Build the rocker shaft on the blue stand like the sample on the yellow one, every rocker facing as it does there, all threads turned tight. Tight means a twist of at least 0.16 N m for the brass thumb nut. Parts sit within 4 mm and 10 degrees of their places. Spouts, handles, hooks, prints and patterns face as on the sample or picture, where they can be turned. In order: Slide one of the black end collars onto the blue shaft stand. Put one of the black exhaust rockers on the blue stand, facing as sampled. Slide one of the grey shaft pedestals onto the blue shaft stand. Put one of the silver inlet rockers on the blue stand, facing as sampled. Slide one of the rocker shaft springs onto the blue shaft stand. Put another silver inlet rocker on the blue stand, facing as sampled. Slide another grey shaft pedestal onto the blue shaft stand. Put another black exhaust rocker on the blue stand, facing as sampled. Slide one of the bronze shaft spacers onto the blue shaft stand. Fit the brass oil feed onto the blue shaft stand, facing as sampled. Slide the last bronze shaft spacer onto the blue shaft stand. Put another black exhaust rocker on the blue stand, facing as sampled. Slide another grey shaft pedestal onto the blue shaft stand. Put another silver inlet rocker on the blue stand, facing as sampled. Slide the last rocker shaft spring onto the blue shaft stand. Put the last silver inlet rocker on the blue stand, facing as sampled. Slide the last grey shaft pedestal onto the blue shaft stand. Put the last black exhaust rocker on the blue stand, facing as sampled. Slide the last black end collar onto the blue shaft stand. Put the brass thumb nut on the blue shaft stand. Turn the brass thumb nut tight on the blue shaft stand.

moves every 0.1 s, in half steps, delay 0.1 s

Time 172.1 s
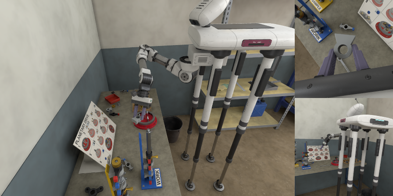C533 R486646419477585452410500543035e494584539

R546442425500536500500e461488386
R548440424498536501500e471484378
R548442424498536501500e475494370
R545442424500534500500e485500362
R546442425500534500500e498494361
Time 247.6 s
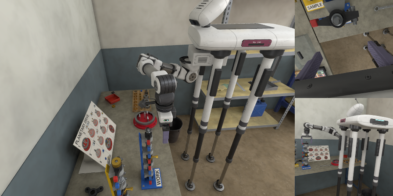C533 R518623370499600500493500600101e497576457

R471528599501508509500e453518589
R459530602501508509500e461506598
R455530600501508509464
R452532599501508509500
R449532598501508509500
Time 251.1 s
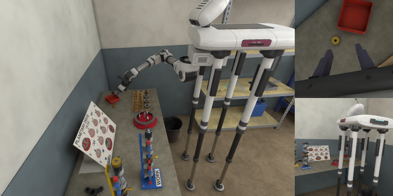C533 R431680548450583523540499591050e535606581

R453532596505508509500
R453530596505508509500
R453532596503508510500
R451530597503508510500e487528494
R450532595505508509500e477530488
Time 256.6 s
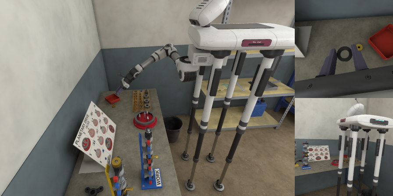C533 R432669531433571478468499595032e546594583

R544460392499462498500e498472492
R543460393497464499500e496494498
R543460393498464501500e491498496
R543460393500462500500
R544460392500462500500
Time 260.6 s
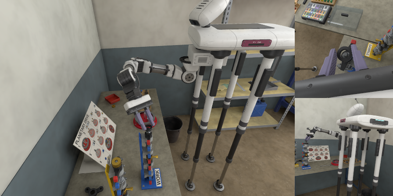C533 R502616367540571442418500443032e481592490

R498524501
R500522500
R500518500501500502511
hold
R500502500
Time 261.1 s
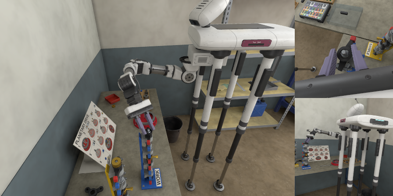C533 R501621367540571442418499443032e481594491

hold
hold
hold
R495498508501500497500
R489496516
R478492530e499494526
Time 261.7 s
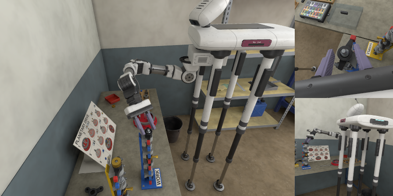C533 R501621368540571442418500443043e481595491

R469490545
R461498563504500502500
R454510579505500504504
R452524590508500505500
R452534594508502505500
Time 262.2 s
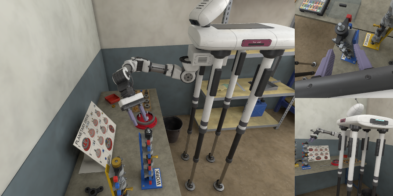C533 R491621383539573444418500443043e480595503

R455540595510502505500
R455542595511502507500
R455544595511502507500
R455546595511502507500
R455548595513502506500
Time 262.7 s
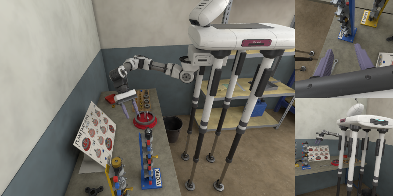C533 R479631408534580449416500445047e483598523

R456548594511502507500
R456548594511502507500e524500556
R456548594511502507500e526502554
R456546594513502506500
R456548594513502506500
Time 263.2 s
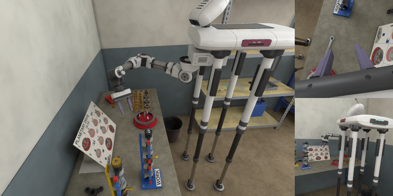C533 R467644433528586457415501447047e489600539

R456548594511502507500
R456548594511502507500
R456548594514502508500
R455548592514502508500
R455548592511502507500
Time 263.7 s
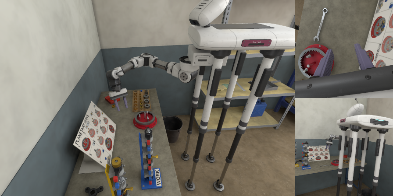C533 R456656458521592467414501448047e496603550

R456548594511502507500
R455548595511502507500
R456546594511502507500
R456548594513502506500
R456548594513502506500
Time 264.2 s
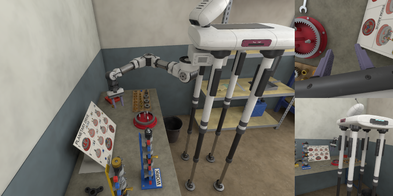C533 R444669483515596475413501450047e502606558

R456548594513502506500
R456546594511504507500
R456546594511502507500
R456548594511502507500
R456548594513502506500
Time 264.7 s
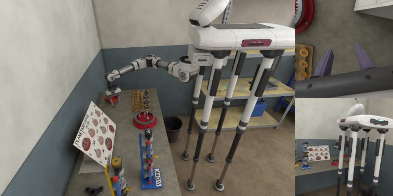C533 R433681507510598485412501452047e504610561

R456548594513502506500
R455546592511502507500
R455548592511502507500
R458544589513502506500
R462542581511502507500
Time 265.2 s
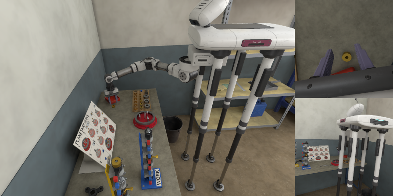C533 R421694532504600495412502453047e504615561

R471530560509502506500
R482520539507502503500
R491508517
hold
hold
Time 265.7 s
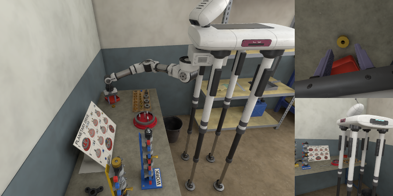C533 R416700543501600501411502455047e502619558

hold
R501510497499500503500
R502520496
R504532495
R503538493
R504540495
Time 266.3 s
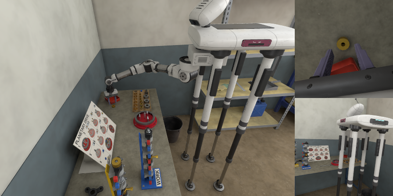C533 R416703543500600501411500455047e502620558

R503532498
R500522500
R500514500
hold
hold
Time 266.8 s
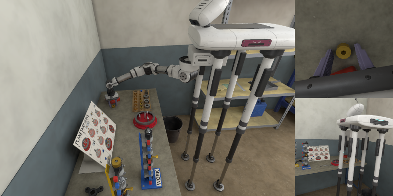C533 R416711542500600501411500455047e502624557

R498498501500502500473
hold
R500500500500500500500
hold
hold
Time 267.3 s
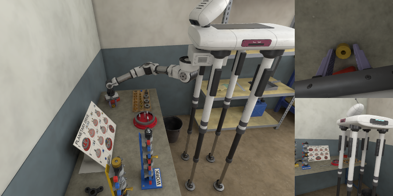C533 R416711542500600501411500455033e502625557

hold
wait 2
R500490500
R500478500
R501460495500498500500
R508444486500494500500
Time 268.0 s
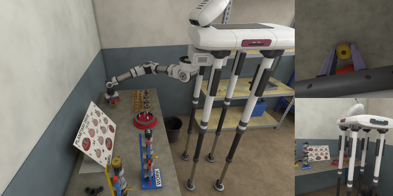C533 R416708542500600501411500455030e502623558

R517428466499484498500
R527422448499476498500
R535422434499470498500
R541424424499466498500
R543426420496464498500
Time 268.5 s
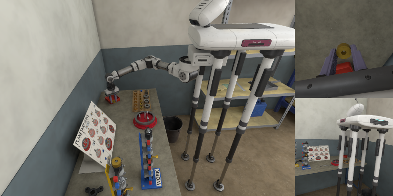C533 R423689530500600501421501439030e505612562

R544428418496464498500
R545432417499462498500
R544434415499462498500
R544434415498462497500
R544434415498462497500
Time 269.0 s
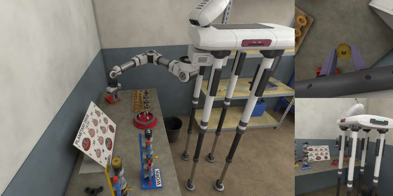C533 R436669507502600499448501414030e506599562

R546436414499460498500
R546434414499460498500
R545434417498462497500
R544434415498462497500
R545436417501462497500
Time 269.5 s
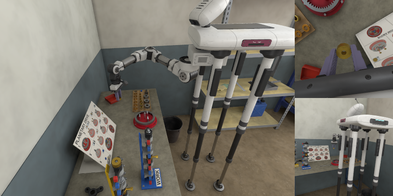C533 R448652485504600500481500402030e503591555

R545436417501462497500e479462457
R544438415499462498500
R545440412499464498500
R544444410499464498500
R545448408499464498500
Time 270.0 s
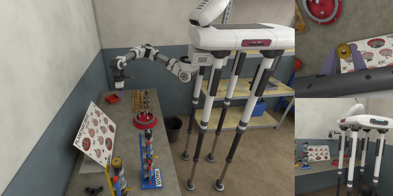C533 R458638464505600501512501401030e498584546

R544450406500464500500
R544454403500466500500
R543460401500468500500
R541464398500468500500
R541468398498468501500
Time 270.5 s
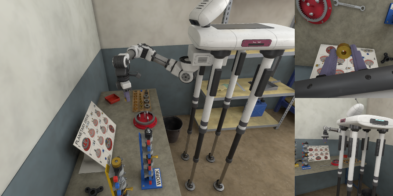C533 R471625436505600504545501411030e489578522

R540470396498468501500e486482408
R540474396498470501500
R541478394499472503500
R538484393498474504500
R538486393497472502500
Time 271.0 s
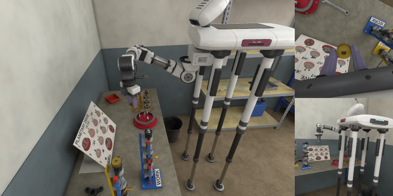C533 R481619412503600504565501424030e487575501

R538486393497472502500
R540486392497474502500
R539486390497474502500
R538486393497474502500
R536488397497474502500
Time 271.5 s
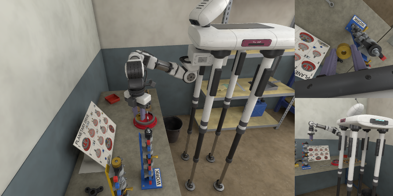C533 R492615380501600502583501444030e492576468

R534488405497476502500
R527490428497482502500
R516494453498488501500
R505496478
hold
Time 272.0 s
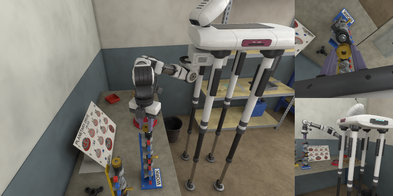C533 R498613364500600501590501457030e499577452

hold
hold
R506502513498500501500
R510506524
R509512527
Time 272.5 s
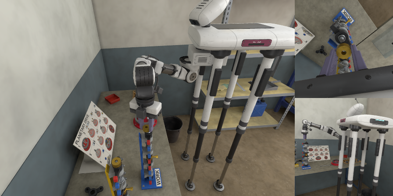C533 R499613365499600500590501457030e499577452

R507516519
R505516509
R501514502
R500510500
R500510500
